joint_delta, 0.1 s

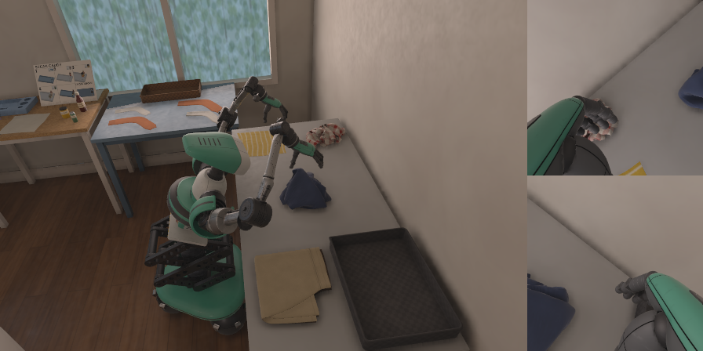R joints 159 38 -80 88 -86 104 -130, 555 -138 280, 0 0 -100, 100 0 0, 96, tips 15 -12 123, 21 106 124, 4 106 125, -13 107 122, -28 104 102. L joints 159 64 -73 101 98 -108 35, 489 285 266, 0 0 -100, -100 7 0, 82, tips 15 2 124, 21 -95 126, 4 -95 125, -12 -96 122, -28 -97 106. Torso joints 32. Base. Camera 289 -1300 1173, 6 78 -62, 99 -12 -6

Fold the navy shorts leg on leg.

R503499501499501502500500 L467475504480514548443479t500488500i500511500m500512500r500512500l501506503 T499 B500500500
